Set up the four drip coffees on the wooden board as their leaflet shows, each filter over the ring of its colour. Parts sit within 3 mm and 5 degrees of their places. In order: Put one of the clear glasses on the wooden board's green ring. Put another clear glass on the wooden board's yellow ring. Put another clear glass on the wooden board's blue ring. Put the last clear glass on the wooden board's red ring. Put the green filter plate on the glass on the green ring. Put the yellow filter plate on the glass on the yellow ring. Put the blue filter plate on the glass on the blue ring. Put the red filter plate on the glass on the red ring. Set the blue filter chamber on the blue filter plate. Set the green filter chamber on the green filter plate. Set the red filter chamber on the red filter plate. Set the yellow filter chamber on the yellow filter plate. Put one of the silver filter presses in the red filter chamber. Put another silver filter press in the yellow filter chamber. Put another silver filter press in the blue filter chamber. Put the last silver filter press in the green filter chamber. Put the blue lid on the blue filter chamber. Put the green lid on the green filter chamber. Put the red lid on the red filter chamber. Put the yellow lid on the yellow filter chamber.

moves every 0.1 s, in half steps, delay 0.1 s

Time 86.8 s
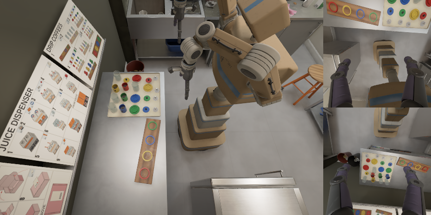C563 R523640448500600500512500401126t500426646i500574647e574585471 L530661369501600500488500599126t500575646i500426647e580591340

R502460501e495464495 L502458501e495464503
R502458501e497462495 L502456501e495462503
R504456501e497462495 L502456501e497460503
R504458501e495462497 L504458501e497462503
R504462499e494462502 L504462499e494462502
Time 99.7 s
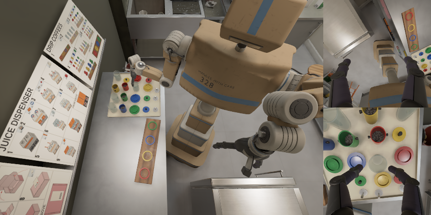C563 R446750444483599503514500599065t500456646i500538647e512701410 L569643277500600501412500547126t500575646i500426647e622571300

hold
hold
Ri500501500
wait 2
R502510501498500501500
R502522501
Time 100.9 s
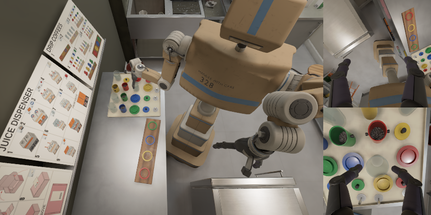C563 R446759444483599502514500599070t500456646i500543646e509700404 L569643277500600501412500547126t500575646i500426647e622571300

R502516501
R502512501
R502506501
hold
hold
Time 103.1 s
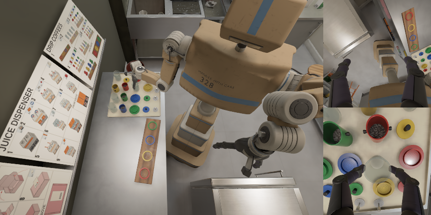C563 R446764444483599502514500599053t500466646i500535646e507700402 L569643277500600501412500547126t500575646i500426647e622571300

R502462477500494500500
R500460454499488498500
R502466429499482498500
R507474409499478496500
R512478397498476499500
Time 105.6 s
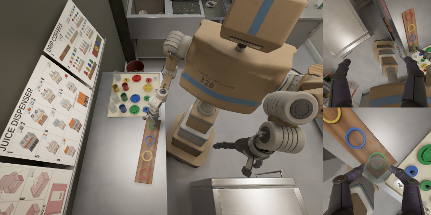C563 R484755357487599490439500579053t500466646i500535646e516698426 L569643277500600501412500547126t500575646i500426647e622571300

hold
hold
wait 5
R500496500
hold
hold
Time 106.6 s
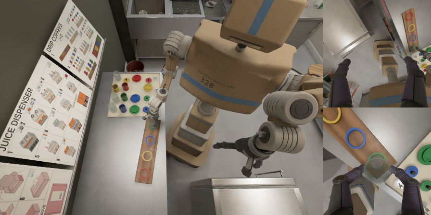C563 R484755357487599489439500579053t500466646i500535646e516698426 L569643277500600501412500547126t500575646i500426647e622571300

hold
R501506502
R501514502
R502516501
R502512501
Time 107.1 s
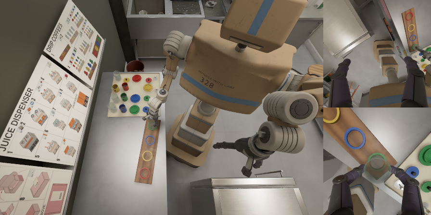C563 R484757357487599489439500579053t500466646i500535646e518699425 L569643277500600501412500547126t500575646i500426647e622571300

R502508501
R502504501
hold
R501498502
hold
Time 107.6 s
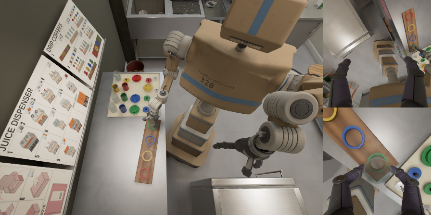C563 R484759357487599489439500579053t500466646i500535646e519699425 L569643277500600501412500547126t500575646i500426647e622571300

hold
Rt500508499i500488498
Rt500503500i500496500
Rt500499500i500501500
Rt500497500i500503500
Rt500495500i500505500
Rt500492500i500508500
Ri500505500
R502498501t500497500i500503500
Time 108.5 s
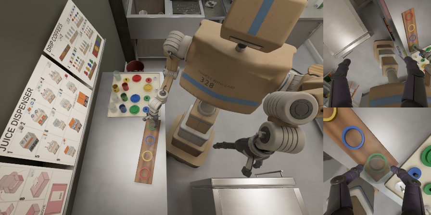C563 R484759357487599489439500579067t500458646i500541647e519699425 L569644277500600501412500547126t500575646i500426647e622571300

hold
hold
R502482501i500501500
R501464502
R494446502499502502500
R484436500499508502500e469498500
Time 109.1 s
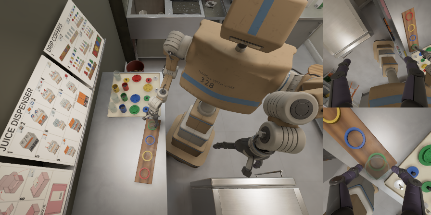C563 R484754357486598489439500579070t500456646i500543647e517698426 L569643277500600501412500547126t500575646i500426647e622571300

R454454500497518505500
R424478502496528507500
R410496505496534509500
R406502511496534509500
R405502517495534512500
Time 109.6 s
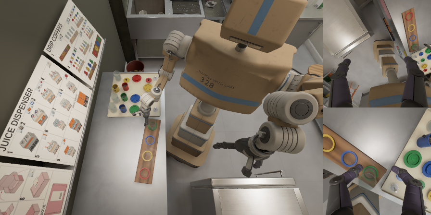C563 R466747357478597490458500591070t500456646i500543647e511699423 L569644277500600501412500547126t500575646i500426647e622571300

R411502522497534511500
R408504529497534513500
R407504533497534513500
R412504536499534513500
R418504541501534512500
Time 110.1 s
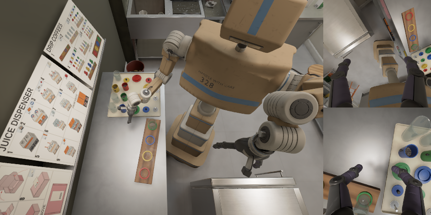C563 R440749364467594496489500599070t500456646i500543647e505699416 L569643277500600501412500547126t500575646i500426647e622571300

R421502546501534512500
R426502549501534512500
R428502555501534512500
R433504557503534512500
R440504555503532512500e462488498
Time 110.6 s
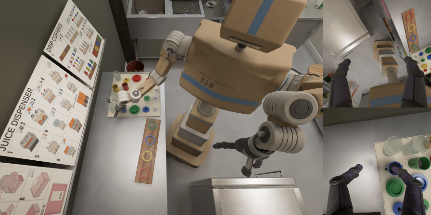C563 R418751378459591509522500598070t500456646i500543647e497697412 L569643277500600501412500547126t500575646i500426647e622571300

R448504553503530512500
R459506546503526510500
R469506537502520506500
R482508526503512503500
R492506515503508503500
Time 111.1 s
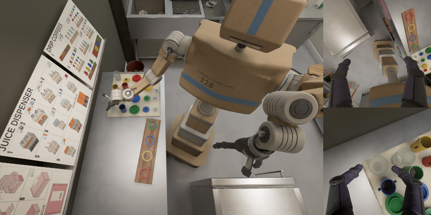C563 R406753390456587521544500590070t500456646i500543647e489695410 L569643277500600501412500547126t500575646i500426647e622571300

R498502507
hold
hold
R502496501
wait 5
R504508501
R504520501
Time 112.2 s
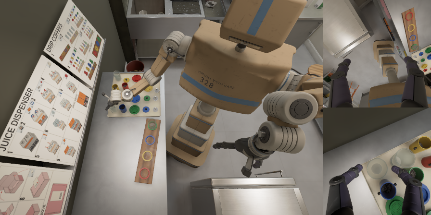C563 R404754392456586524547500588070t500456646i500543647e488694409 L569643277500600501412500547126t500575646i500426647e622571300

R504526501
R504526499
R504522501
R502516501498500501500
R502510501
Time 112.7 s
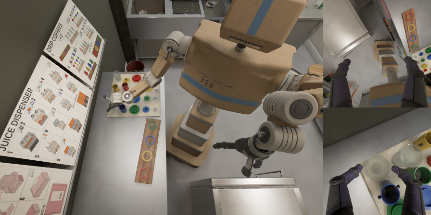C563 R405762392456587524547499588070t500456646i500543647e489695406 L569643277500600501412500547126t500575646i500426647e622571300

R502506501
hold
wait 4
R504496501
hold
hold
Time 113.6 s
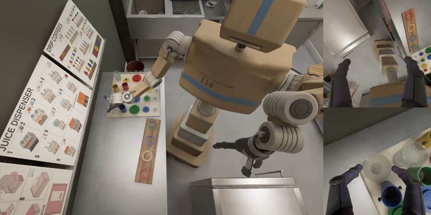C563 R405764392456587523547500588070t500456646i500543647e489695405 L569643277500600501412500547126t500575646i500426647e622571300

hold
Rt500505500i500495500
hold
Rt500505500i500495500
Rt500505500i500495500
Rt500505500i500495500
Rt500505500i500495500
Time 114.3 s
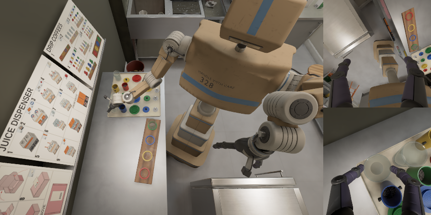C563 R405764392456587523547500588059t500462646i500538647e489695405 L569643277500600501412500547126t500575646i500426647e622571300

Rt500501500i500499500
Rt500504499i500494499
Rt500508498i500488498
Rt500511498i500484497
hold
Rt500511498i500484497
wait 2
R504482501
R505468497500498500500
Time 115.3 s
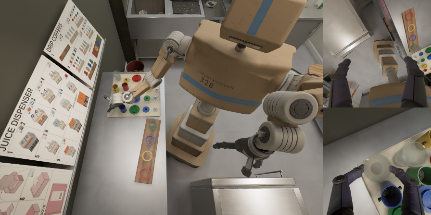C563 R405764392456587523547500588052t500466646i500535646e489695405 L569643277500600501412500547126t500575646i500426647e622571300

R515462477501490502500
R527464455501482502500
R542472433501474502500e511504511
R550482416501468502500e512504507
R553488413500464500500e512504499
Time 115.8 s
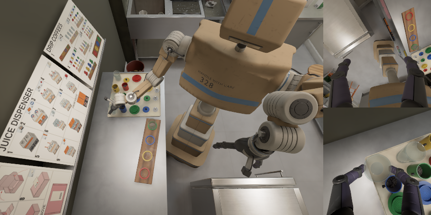C563 R409757384453586519538500593052t500466646i500535647e492696409 L569643277500600501412500547126t500575646i500426647e622571300

R555492413500464500500e511504495
R556492417500464500500
R558492416500464500500
R563492417498464501500
R561492419498464501500
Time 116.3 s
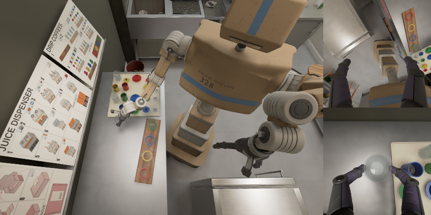C563 R423755360449586503504499600052t500466646i500535647e495697409 L569643277500600501412500547126t500575646i500426647e622571300

R563492419500464500500
R566492420499464498500e505502480
R568490422498464499500e506502482
R569490424498464501500
R571492425500464500500
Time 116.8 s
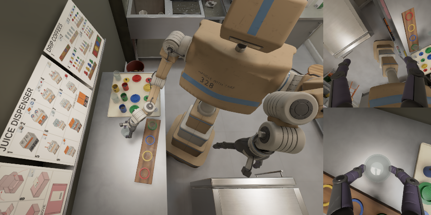C563 R442754334451586484468500595052t500466646i500535647e497698405 L569643277500600501412500547126t500575646i500426647e622571300

R572492427499466498500
R576492428499464498500
R577492432500464500500
R574492437500464500500e513500472
R571494442499468498500e516498473
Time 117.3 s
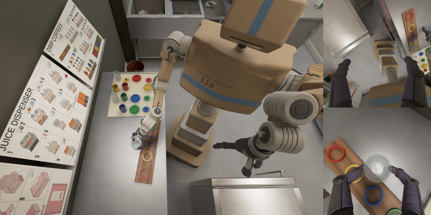C563 R460753316459586470440499580052t500466646i500535647e501698397 L569643277500600501412500547126t500575646i500426647e622571300

R560498455499474498500e518498474
R547502467499478498500e517498479
R534506479499484498500
R520506489499492498500
R510504497
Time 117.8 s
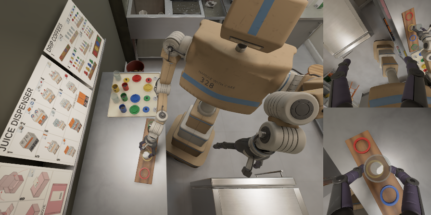C563 R476753302468587461422500562052t500466646i500535647e504698391 L569643277500600501412500547126t500575646i500426647e622571300

hold
hold
hold
hold
hold
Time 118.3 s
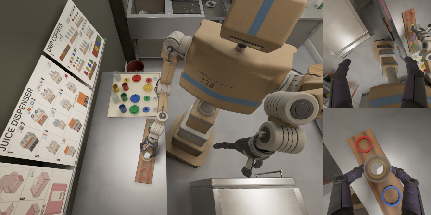C563 R478755301470587460421500561052t500466646i500535647e505698391 L569643277500600501412500547126t500575646i500426647e622571300

R499496502
hold
hold
hold
hold
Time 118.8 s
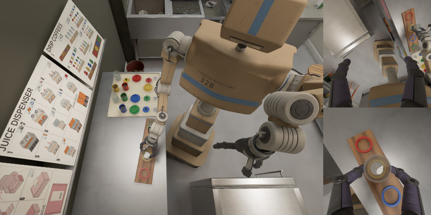C563 R477755301470587460421500561052t500466646i500535647e505698391 L569643277500600501412500547126t500575646i500426647e622571300

hold
hold
R502506501
R503516503
R503516503
R502512501
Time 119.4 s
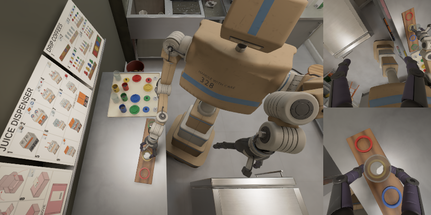C563 R477757301470587460421500561052t500466646i500535647e506698391 L569643277500600501412500547126t500575646i500426647e622571300

R502508501
R502504501
hold
hold
Rt500508499i500488498
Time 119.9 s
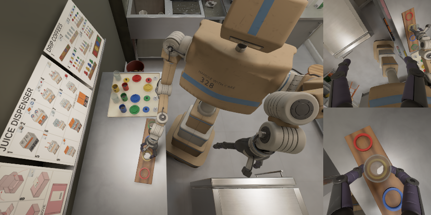C563 R478760301470587460421500561052t500466646i500535646e506698390 L570643277500600501412500547126t500575646i500426647e622571300

Rt500503500i500496500
Rt500499500i500501500
Rt500497500i500503500
Rt500495500i500505500
Rt500491500i500508500
Rt500494500i500505500
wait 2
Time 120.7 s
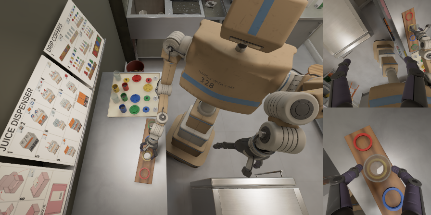C563 R478760301470587460421500561070t500456646i500543647e506698390 L569643277500600501412500547126t500575646i500426647e622571300

hold
R501482502i500501500
R501464504
R494446510500502500500
R484438517500506500500
R461452539500514500500
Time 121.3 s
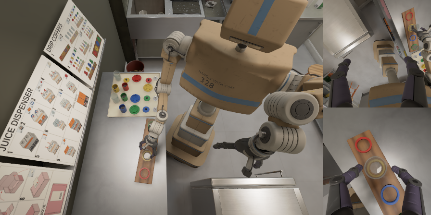C563 R476751302470587461421500562070t500456646i500543647e505698392 L570643277500600501412500547126t500575646i500426647e622571300

R440474564502522499500
R433492576502524499500
R434500578502524499500e487502543
R436502579502526499500
R437500581502526499500
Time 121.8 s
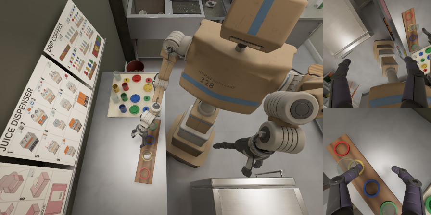C563 R460747320463587468435500576070t500456646i500543647e501699402 L569643277500600501412500547126t500575646i500426647e622571300

R439502583502526499500
R441502582502524499500
R444502583502524499500
R444502585502524499500
R446502585502524499500
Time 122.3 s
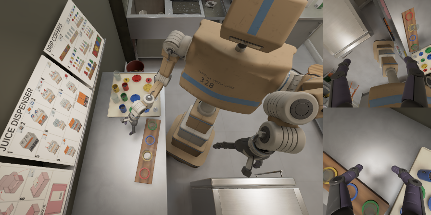C563 R443748344459589479455500589070t500456646i500543647e505699411 L569643277500600501412500547126t500575646i500426647e622571300

R448500584500524500500
R447500589500524500500
R449500586502524499500e499500504
R449502588502524499500e491500505
R452502590502522499500e491500498
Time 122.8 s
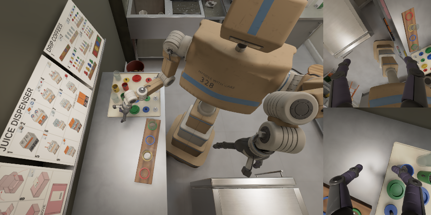C563 R428749368456589489476501597070t500456646i500543647e510700412 L569643277500600501412500547126t500575646i500426647e622571300

R453500589502522499500
R454500591502524499500
R457500594502524499500
R459500596502522499500
R464500588500520500500
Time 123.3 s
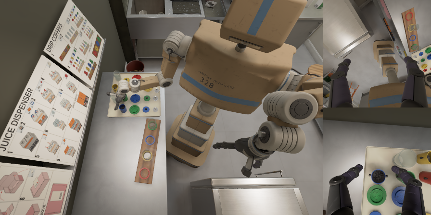C563 R415751393457590499497500600070t500456646i500543647e507700410 L569643277500600501412500547126t500575646i500426647e622571300

R468502583500520500500
R474504571502516499500
R483506554502512499500
R491506536500508500500
R496506522500506500500
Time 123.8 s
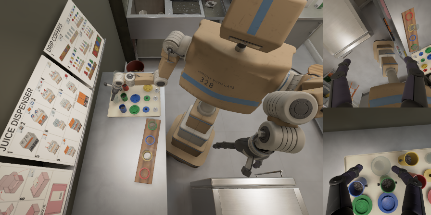C563 R407753411458590505511500599070t500456646i500543647e500699411 L569643277500600501412500547126t500575646i500426647e622571300

R499502511
hold
hold
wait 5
R504496501
hold
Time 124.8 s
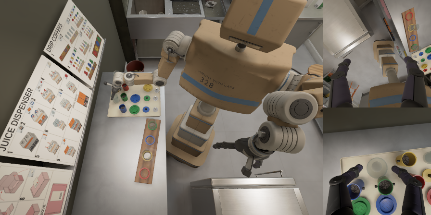C563 R406754414458591506514500599070t500456646i500543647e499698411 L569643277500600501412500547126t500575646i500426647e622571300

hold
hold
R504508501
R504520501
R504526501
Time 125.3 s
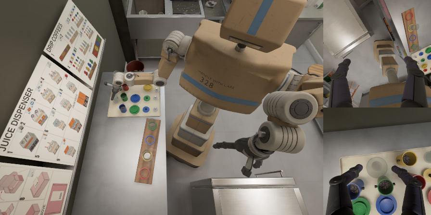C563 R407756414458591506514500599070t500456646i500543647e499698411 L569643277500600501412500547126t500575646i500426647e622571300

R502526501
R502522501e493496506
R502516501e494498508
R504510501
R504506499
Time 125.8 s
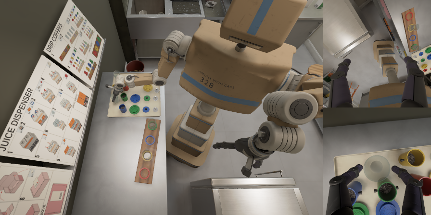C563 R407763415458591506514500599070t500456646i500543647e499698412 L569644277500600501412500547126t500575646i500426647e622571300

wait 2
R502496501
hold
Rt500505500i500495500
hold
Rt500505500i500495500
Rt500505500i500495500
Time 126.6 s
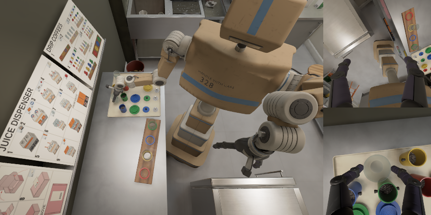C563 R407764414458591506514500599064t500460646i500540647e499698412 L569643277500600501412500547126t500575646i500426647e622571300

Rt500505500i500495500
Rt500505500i500495500
Rt500501500i500499500
Rt500505499i500493499
Rt500509498i500487498
Rt500511498i500484497
Rt500510498
Rt500512498i500483497
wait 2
R502484501
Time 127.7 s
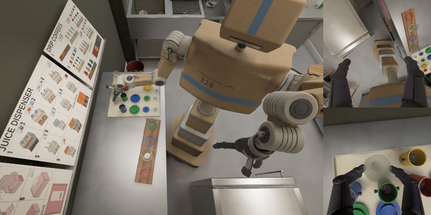C563 R407764414458591506514500599053t500465646i500535647e499698412 L569643277500600501412500547126t500575646i500426647e622571300

R504468499
R505450495500498500500
R508436485500494500500
R519430464500486500500
R530436442500478500500
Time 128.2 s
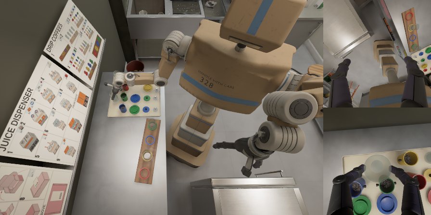C563 R408752412458590504510500599053t500466646i500535647e501699411 L569643277500600501412500547126t500575646i500426647e622571300

R539452428500474500500
R544472418500470500500
R550486416499468498500
R554496417499468498500
R556502417500466500500
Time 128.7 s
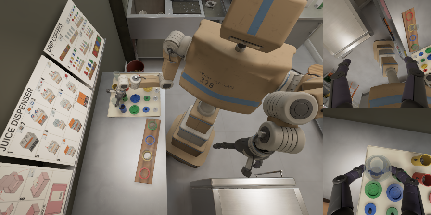C563 R418744393458591495487500599053t500466646i500535647e509700407 L569643277500600501412500547126t500575646i500426647e622571300

R557504420498466501500
R560504422498468501500
R562506423500468500500
R565506427499468498500
R570506428498468499500e520498507
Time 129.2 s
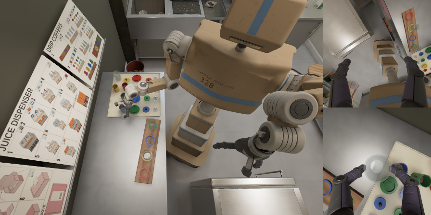C563 R435746368462591481454499589053t500466646i500535647e518701407 L569643277500600501412500547126t500575646i500426647e622571300

R570504429498468501500e516498512
R571504431498466501500e515500508
R575506432499466498500e512500505
R576506436499466498500
R579506438498466501500
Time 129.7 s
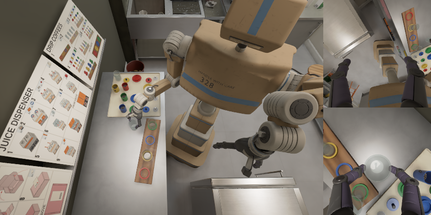C563 R455748348470591471429499571053t500466646i500535647e522701411 L569643277500600501412500547126t500575646i500426647e622571300

R579506440498466501500
R575508447499468498500
R572508452499468498500
R562508461498474501500
R548510471498480501500
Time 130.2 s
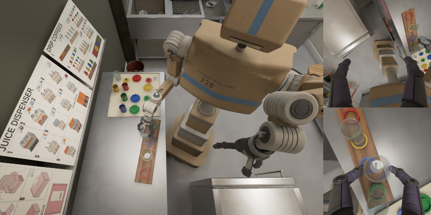C563 R475751333480591463411499546053t500466646i500535647e522700413 L569643277500600501412500547126t500575646i500426647e622571300

R533512483499486498500
R518510491499492498500e497500495
R510506497e494500500
hold
hold
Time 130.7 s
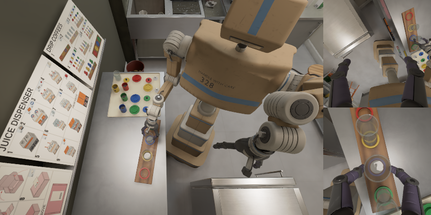C563 R481755329484591461408500538053t500466646i500535647e521700413 L569643277500600501412500547126t500575646i500426647e622571300

hold
hold
hold
hold
R501506504
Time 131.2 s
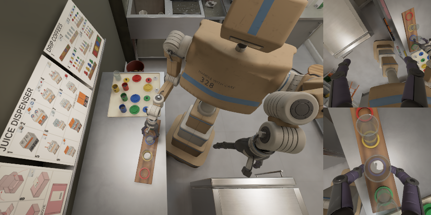C563 R481755329484591461408500538053t500466646i500535647e521700413 L569643277500600501412500547126t500575646i500426647e622571300

R501514504
R503514503
R502512501
R502508501
R501504502
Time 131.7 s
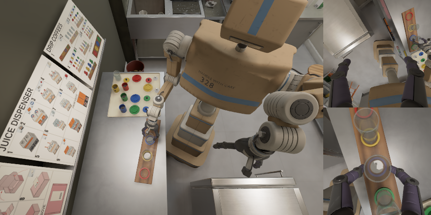C563 R481759329484591461408500538053t500466646i500535647e521700413 L569643277500600501412500547126t500575646i500426647e622571300

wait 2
R502498501t500508499i500487498
Rt500503500i500496500
Rt500499500i500501500
Rt500497500i500503500
Rt500495500i500505500
